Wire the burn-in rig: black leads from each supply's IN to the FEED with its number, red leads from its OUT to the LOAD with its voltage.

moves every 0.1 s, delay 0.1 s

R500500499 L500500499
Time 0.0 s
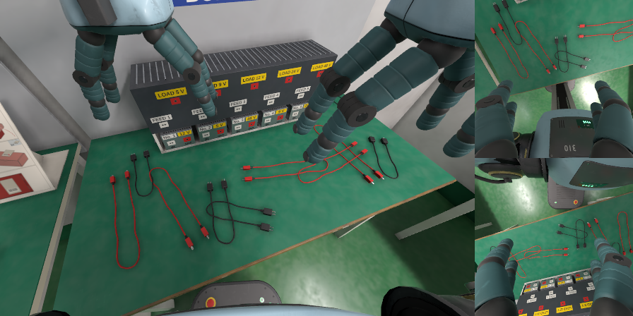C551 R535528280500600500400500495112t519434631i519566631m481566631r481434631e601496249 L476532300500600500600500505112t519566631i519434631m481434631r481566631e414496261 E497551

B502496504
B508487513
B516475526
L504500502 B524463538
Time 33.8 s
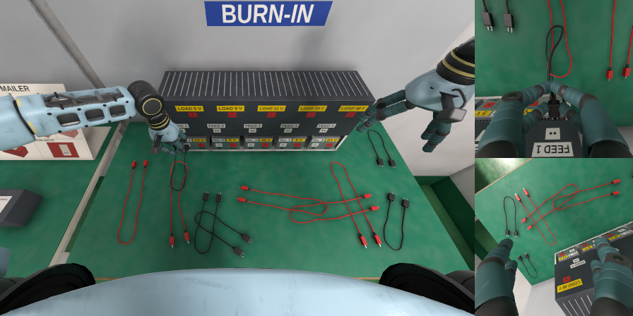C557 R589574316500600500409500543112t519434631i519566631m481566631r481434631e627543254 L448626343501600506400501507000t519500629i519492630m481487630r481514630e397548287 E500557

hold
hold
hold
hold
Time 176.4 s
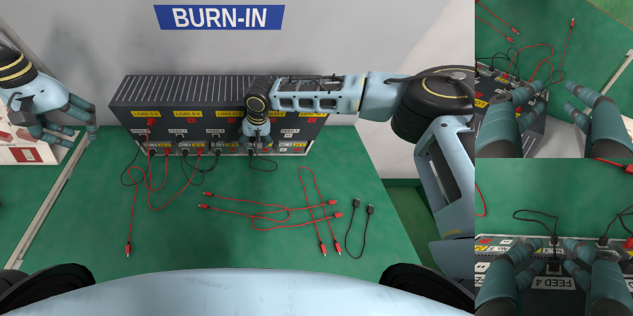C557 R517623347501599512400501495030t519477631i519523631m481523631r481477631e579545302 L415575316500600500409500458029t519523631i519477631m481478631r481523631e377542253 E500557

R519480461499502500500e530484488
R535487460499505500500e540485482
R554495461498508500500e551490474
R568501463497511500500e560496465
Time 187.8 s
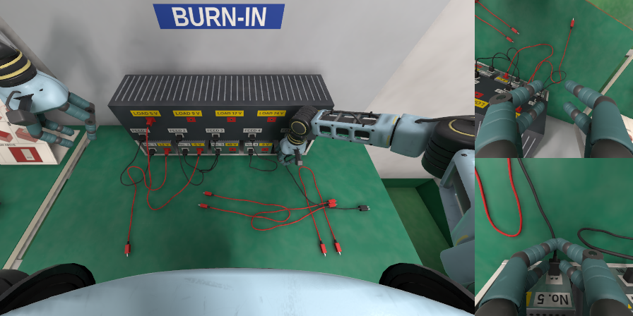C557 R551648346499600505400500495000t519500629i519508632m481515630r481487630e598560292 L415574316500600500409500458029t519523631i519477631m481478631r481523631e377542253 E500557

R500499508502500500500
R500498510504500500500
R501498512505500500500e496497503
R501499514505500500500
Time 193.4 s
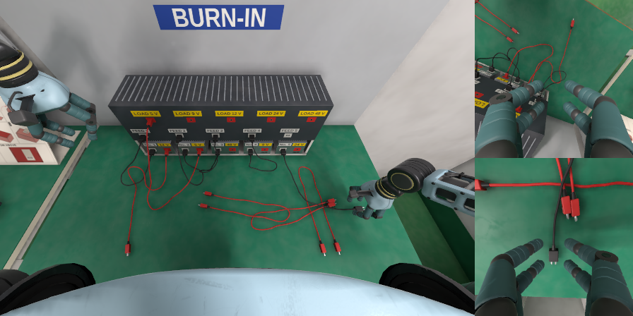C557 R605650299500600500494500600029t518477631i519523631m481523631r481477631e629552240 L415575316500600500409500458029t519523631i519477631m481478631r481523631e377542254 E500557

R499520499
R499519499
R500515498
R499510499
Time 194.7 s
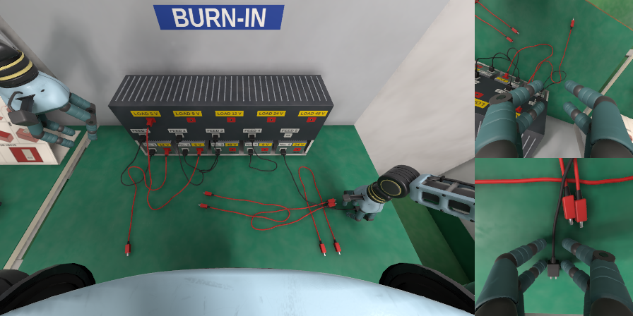C557 R605658299500600500495500600020t518483631i519519631m481518631r481481631e629554245 L415575316500600500409500458029t519523631i519477631m481478631r481523631e377542254 E500557

Rt500504500i500494500m500498500r500501500
Rt500504500i500494500m500501500
Rt500504500i500494500
R501501499t500504501i500494500
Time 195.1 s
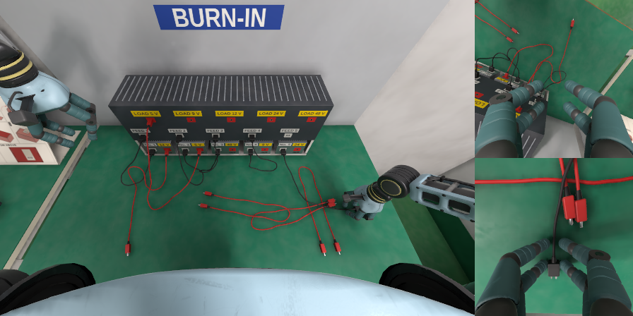C557 R605658299500600500495500600011t518488631i519514632m481516631r481483631e629554245 L415575316500600500409500458029t519523631i519477631m481478631r481523631e377542254 E500557

Rt500505500i500493499
Rt500505500i500493499m500499500
Rt500506500i500492499
Rt500505500
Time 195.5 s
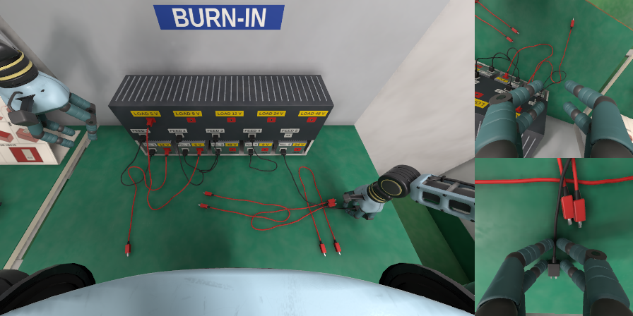C557 R605658299500600500495500600002t518493631i519511632m481517631r481483631e629554245 L415575316500600500409500458029t519523631i519477631m481478631r481523631e377542254 E500557

Rt500506500i500492499
Rt500503498i500495498m500497499r500503499
Rt500520488i500469482m500471486r500529486
Rt500535472i500451455m500452462r500548462
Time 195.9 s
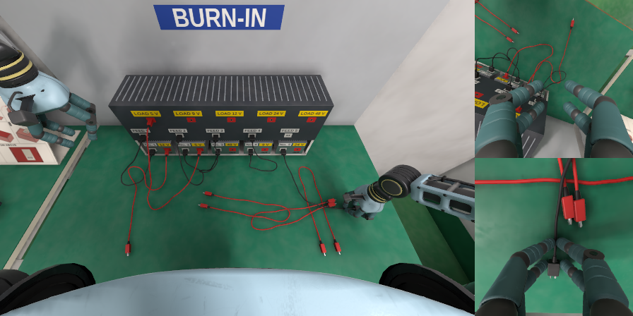C557 R605657299500600501495499600000t518495633i519511633m481517632r481483631e629554245 L415575316500600500409500458029t519523631i519477631m481478631r481523631e377542254 E500557

Rt500542459i500447433m500447441r500552442
hold
R500499498t501538462i500450435
R500496499t501536465
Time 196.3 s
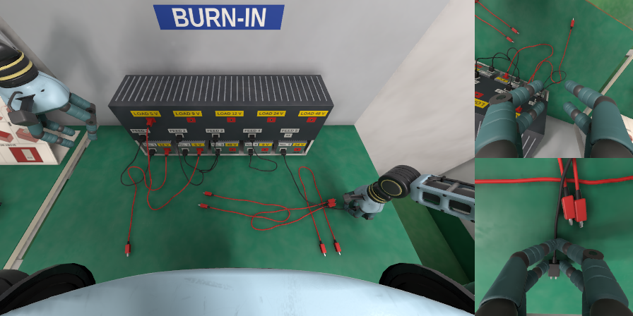C557 R605658299500600500495500600000t518500629i519508631m481514631r481487630e629554245 L415575316500600500409500458029t519523631i519477631m481478631r481523631e377542254 E500557

R500491499
R500484500
R500479499
R500475498
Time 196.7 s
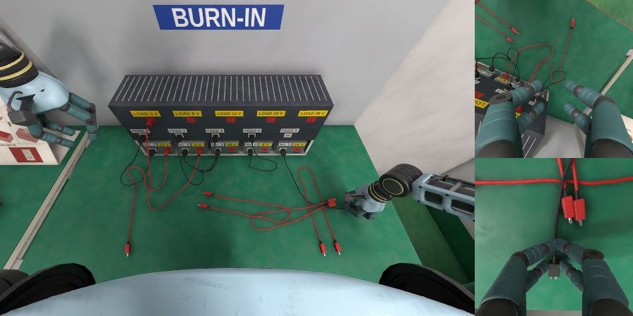C557 R605655299500600500495500600000t519500628i519508631m481514631r481487630e629554243 L414575316500600500409500458029t519523631i519477631m481478631r481523631e377542254 E500557

R500478499
R500485499
hold
hold
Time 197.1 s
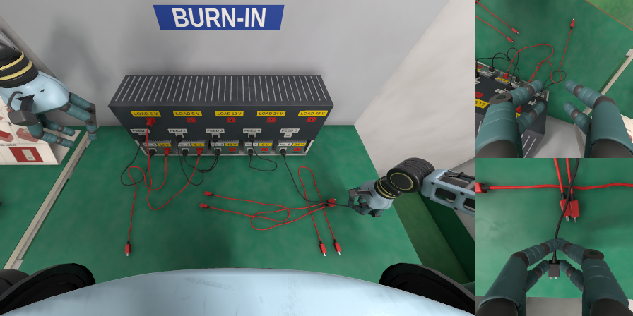C557 R605648299500600500495500600000t519500628i519508631m481514631r481487630e629552240 L415575316500600500409500458029t519523631i519477631m481478631r481523631e377542254 E500557

hold
hold
R500500499
hold
hold
R500500499
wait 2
R496486501500494500500
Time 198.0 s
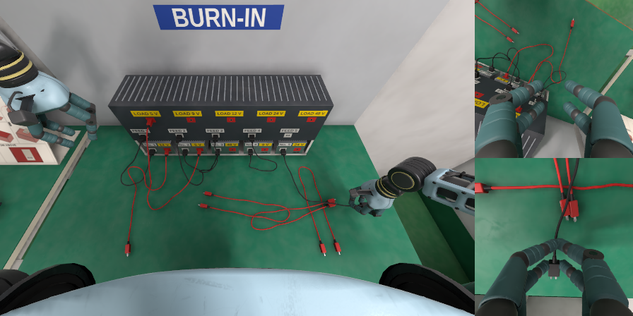C557 R605648299500600500495500600000t519500628i519508631m481514631r481487630e629552239 L415575316500600500409500458029t519523631i519477631m481478631r481523631e377542254 E500557

R491473503500488500500
R482460507500479499500
R475455510500473499500
R469458514500469498500
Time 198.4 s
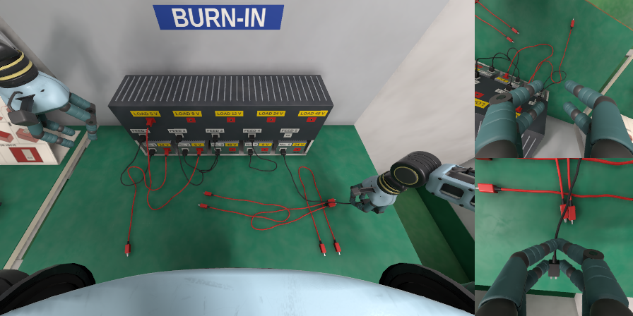C557 R602641300500600500484500599000t519500628i519508631m481514631r481487630e629551238 L414575316500600500409500458029t519523631i519477631m481478631r481523631e376542254 E500557

R464465517500467498500
R457475521500464498500
R450483525500460499500
R444488529500456499500
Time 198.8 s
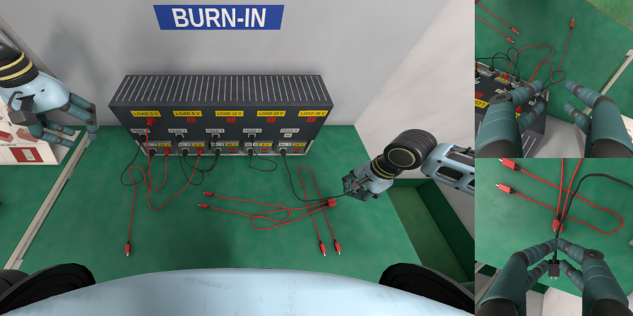C557 R591629306502600501450501587000t519500628i519508631m481514631r481487630e629551244 L415575316500600500409500458029t519523631i519477631m481478631r481523631e377542254 E500557

R440491531501453499500e481502562
R437492532502452499500e475499564
R436493533502452499500e469499563
R441494534502457499500
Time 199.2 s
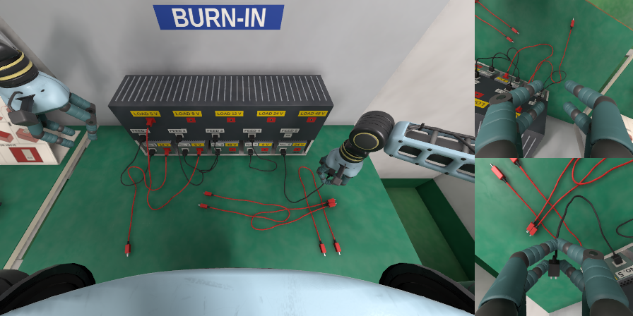C557 R573626316503600502414501551000t519500628i519508631m481514631r481487630e624552263 L415575316500600500409500458029t519523631i519477631m481478631r481523631e377542253 E500557

R448496535502463499500
R459499538502471500500
R468502541502478500500
R480504539501487501500
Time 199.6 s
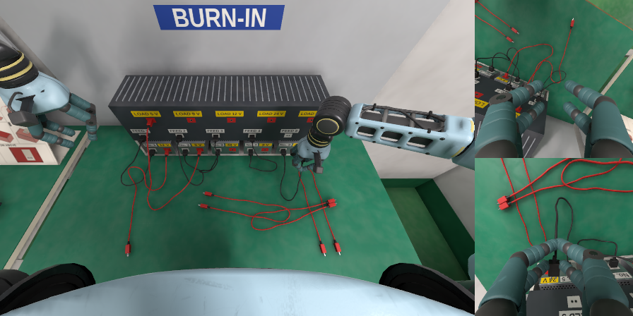C557 R555625328503600505400503508000t519500628i519508631m481514631r481487630e613552280 L415575316500600500409500458029t519523631i519477631m481478631r481523631e377542253 E500557

R490506534
R497504522
hold
R501500503
